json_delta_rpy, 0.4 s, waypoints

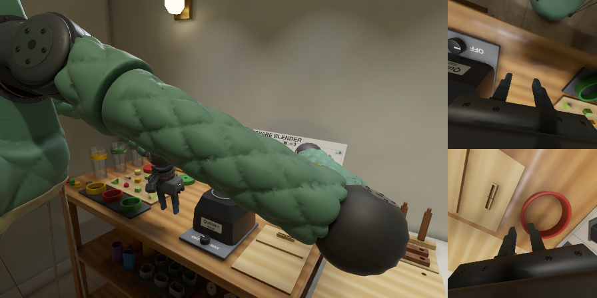R 530 -709 66, 0 0 -100, 90 43 0, 26. L 391 -284 81, 16 -4 -99, 22 98 0, 43. Base. Camera -314 -654 524, 93 25 -28, 27 -96 3

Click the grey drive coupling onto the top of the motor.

{"right": {"position": {"x": -0.2, "y": 0.2, "z": -0.1}}, "left": {"position": {"x": 55.7, "y": 146.0, "z": -1.3}, "rotation": {"roll": 0.8, "pitch": 2.6, "yaw": 5.4}}}
